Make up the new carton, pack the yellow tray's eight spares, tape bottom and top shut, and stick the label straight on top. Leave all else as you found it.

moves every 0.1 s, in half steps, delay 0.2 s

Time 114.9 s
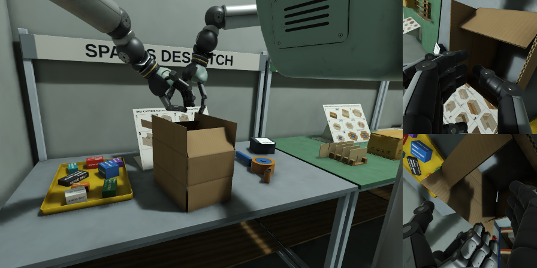C514 R488526452472595489594524477121t500431645i523569647m500569647r477569647e581443465 L485525436568565535450575457006t500513645i523489647m500489646r477489647e424457335

R532508484481560480500i500510495m500510495r500509495e493508498 L445498541529496478500
R532508484484560480500t500492496e490492495 L445498541528494477500
R532506484485560478500e490490495 L448498541526494478500
R523504489489540486500e496496498 L465500524517496486500
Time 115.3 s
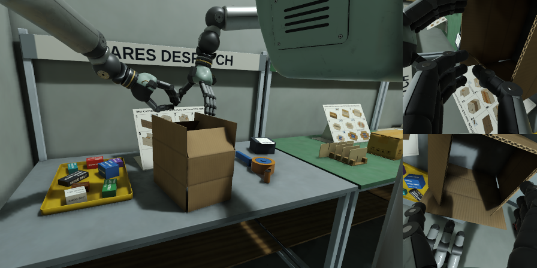C514 R495528449481597486575505434126t500418641i523581642m500581643r477581642e581444465 L472525446576543548466590473006t500513645i523489647m500489646r477489647e424466334

R511500495496516496500e496502498 L488498508509498495500
hold
hold
hold
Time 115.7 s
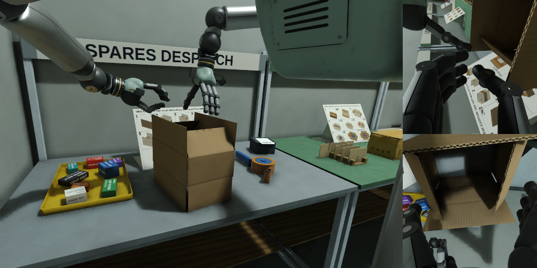C514 R498529447486598484557495418126t500415640i523583642m500583642r477582641e581443465 L465525450578531554475595483006t500513645i523489647m500489646r477489647e425471336

L503498500
hold
R501500501
hold
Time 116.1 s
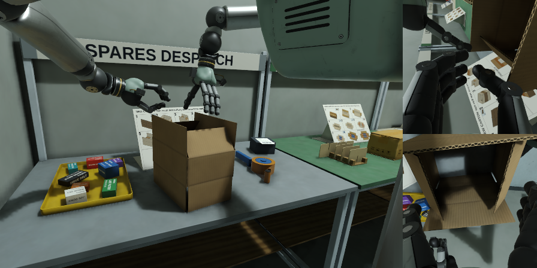C514 R498529447485598484557495418126t500415640i523583642m500583642r477583641e581443465 L465524450578531554475595483006t500513645i523489647m500489646r477489647e425471336

hold
R500544497500498500500 L496506493500498500500
R497586497500496500500 L492512488500496500500
R497590500 L493514493
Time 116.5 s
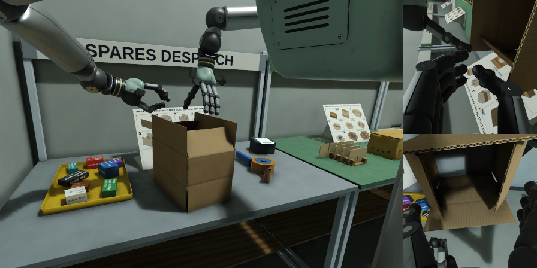C514 R498530447485598484557495418126t500415640i523583642m500583642r477583641e580446465 L465525450578531554475595483006t500513645i523489647m500489646r477489647e425471335

R499572501 L497512497
R504564499 L503510497
R506560497 L504508499
R504550499i500497501 L506510500
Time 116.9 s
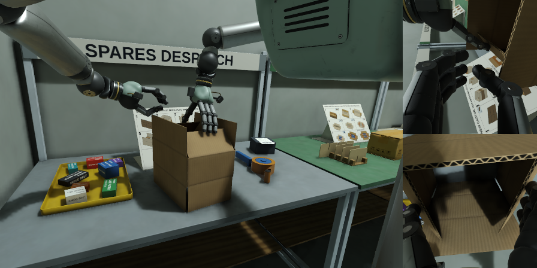C514 R497549447486598484559495419126t500414639i523585640m500583642r477583641e577455465 L463528449577531556475595482006t500513645i523489647m500489646r477489647e426472334

R506536500t500502501i500496502 L507512502t500499500i500502500m500501500r500503499
R504524502i500495503 L510514505t500495500i500505500m500504500r500506499
R506518500t500503502i500494503 L514514509i500505500r500506500
Ri500497502m500498501 L521512516i500505500m500505500r500505500
